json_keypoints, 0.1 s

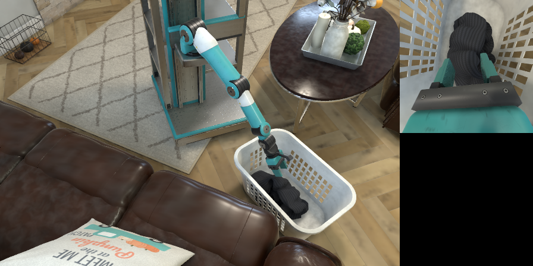R 807 172 237, 51 30 -81, 60 -79 9, 54. Camera 1569 -498 1627, -63 19 -76, 32 95 -2
{"arm": {"points": [746.1, 136.5, 333.7, 784.6, 201.7, 233.3, 829.5, 142.5, 239.8]}}

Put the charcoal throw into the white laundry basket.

{"arm": {"points": [742.5, 134.8, 346.6, 775.2, 207.5, 245.5, 831.5, 133.3, 253.5]}}
